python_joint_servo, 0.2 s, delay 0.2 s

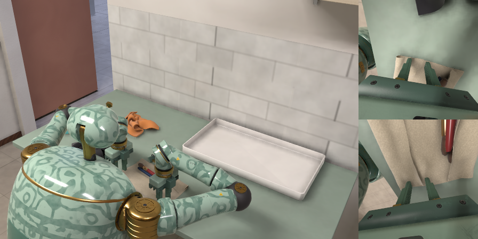R joints 107 38 -75 136 -128 127 150, 403 -127 21, -1 0 -100, 99 -11 -1, 35. L joints 112 37 -81 129 -125 121 135, 435 123 20, 0 1 -100, 99 -11 0, 34. Torso joints 109. Base. Camera -439 -750 972, 72 48 -50, 57 -82 2
right.servo_j([1.871, 0.655, -1.305, 2.371, -2.233, 2.211, 2.619])
right.gripper.move(0.035)
left.servo_j([1.957, 0.652, -1.409, 2.257, -2.179, 2.104, 2.357])
left.gripper.move(0.034)
torso.move(0.109)
base.move(0.000, 0.000, 0.000)

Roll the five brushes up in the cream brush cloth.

right.servo_j([1.859, 0.654, -1.316, 2.371, -2.247, 2.200, 2.623])
left.servo_j([1.945, 0.653, -1.416, 2.258, -2.192, 2.096, 2.363])
